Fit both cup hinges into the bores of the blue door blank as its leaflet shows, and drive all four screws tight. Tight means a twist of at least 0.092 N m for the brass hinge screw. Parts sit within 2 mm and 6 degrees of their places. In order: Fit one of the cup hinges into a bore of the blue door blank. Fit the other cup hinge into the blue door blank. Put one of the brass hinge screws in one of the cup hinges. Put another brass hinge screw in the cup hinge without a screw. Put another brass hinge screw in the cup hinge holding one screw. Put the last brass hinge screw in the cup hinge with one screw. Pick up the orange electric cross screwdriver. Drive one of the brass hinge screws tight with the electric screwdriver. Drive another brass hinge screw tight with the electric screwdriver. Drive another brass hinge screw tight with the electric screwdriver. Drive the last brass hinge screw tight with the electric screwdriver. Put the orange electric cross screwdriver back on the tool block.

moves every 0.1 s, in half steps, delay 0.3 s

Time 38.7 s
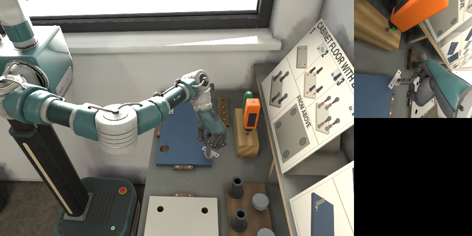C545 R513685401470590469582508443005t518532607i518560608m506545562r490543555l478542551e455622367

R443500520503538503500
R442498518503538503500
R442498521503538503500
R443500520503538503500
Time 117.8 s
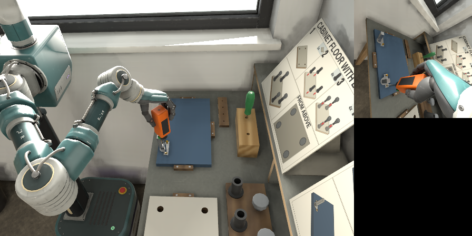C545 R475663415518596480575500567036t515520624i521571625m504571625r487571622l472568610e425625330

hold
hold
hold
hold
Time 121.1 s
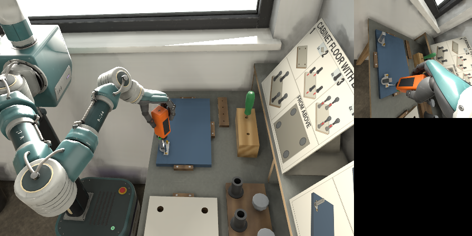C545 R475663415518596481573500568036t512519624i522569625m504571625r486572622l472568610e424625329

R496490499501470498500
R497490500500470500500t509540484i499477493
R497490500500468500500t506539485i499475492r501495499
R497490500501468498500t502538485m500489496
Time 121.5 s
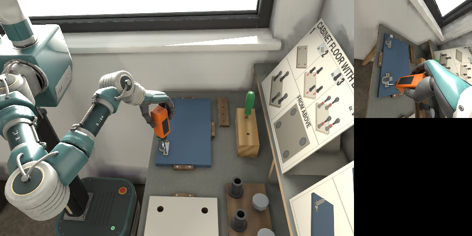C545 R474663414521597484559501581035t520521625i521571626m504571625r486569622l472568610e421624327

R496490499501468498500
R494494500501476498500t496538485i499474491
R497500500500486500500
Rt494538486
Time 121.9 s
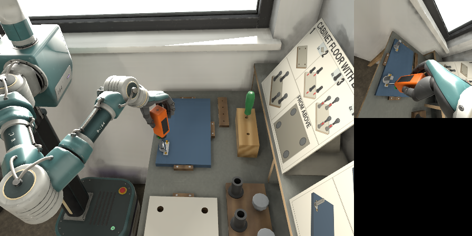C545 R474662414524597490538501593034t527522624i521573626m503569625r487565621l472568610e418623325

hold
R497498503t494538485r501498500
Rt494538486r501497500
R497494503
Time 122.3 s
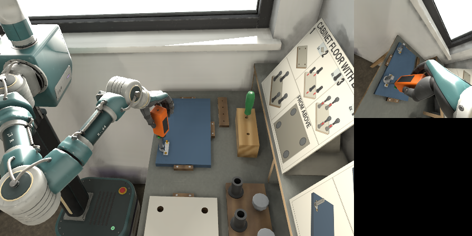C545 R474662414525596492529500596034t525522624i520572626m503569625r487566621l472568610e416624325

R502482504t494538486r501495499
R504470511
R505468534499502502500t495539485i500475492
R504474556497504500500e552480532
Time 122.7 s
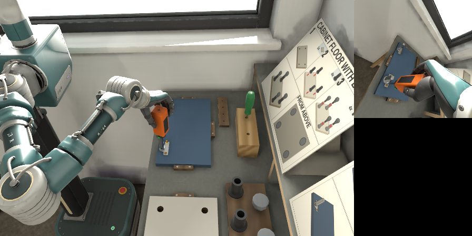C545 R474661414525597492529500596035t522521625i520572625m503570625r487567622l472568610e417624325

R502486562497504500500
R499498552497502500500t495539484i500476492
R497508531
R497512513
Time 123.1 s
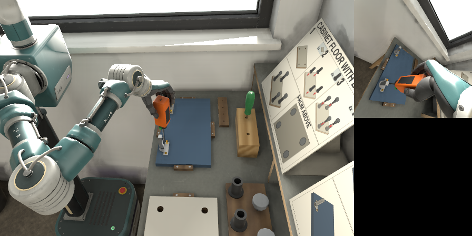C545 R476656421524597490531502595035t519521625i520572625m503570625r488568622l472568610e424621329

R496508502
hold
R497498503
hold
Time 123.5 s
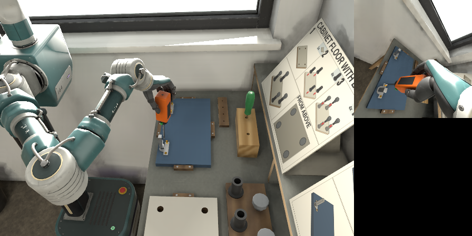C545 R476658427524597490531503595036t516520624i520571625m503570625r488569622l472568610e430621333

hold
hold
hold
R497500503498502493500
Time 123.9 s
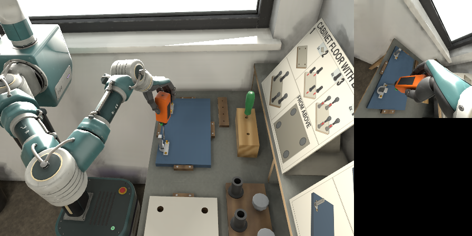C545 R476658427524597490531503595036t516520624i520571625m503570625r488569622l472568610e430621333

R496500505496502486500
R495500506496500489500
hold
hold
hold
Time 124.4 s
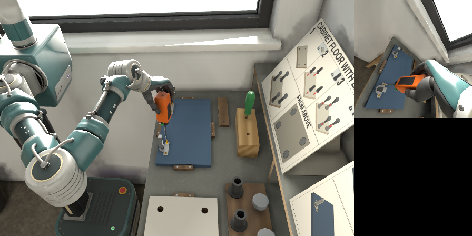C545 R476658427529595488532502595036t516520624i520571625m503570625r488569622l472568610e429621333

hold
hold
Rt498540485i500478493m502488495
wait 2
R496500502
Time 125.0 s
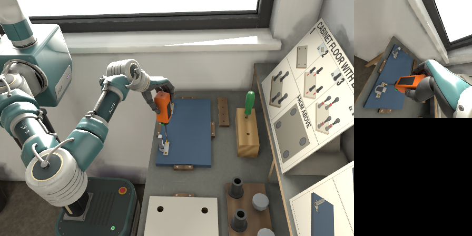C545 R476659427530595488532502595036t516520624i520571625m503570625r488569622l472568610e430621333

R496502502
R496504502
hold
R497504503
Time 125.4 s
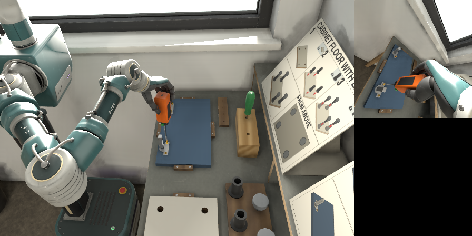C545 R475659427530595488532502595036t515520624i521570625m505571625r488570623l472568610e430621333

R497504503
R497506503
R497508503
R497510500
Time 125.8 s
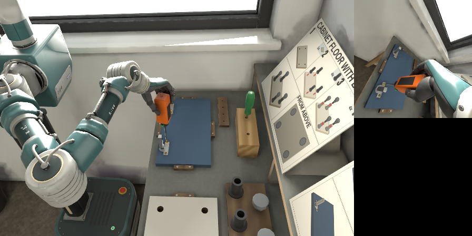C545 R475660427530595488532502595036t515520624i521570625m505571625r488570623l472568610e429622333

R497512500499502502500
Rt502540486r500491497
R499514502
hold
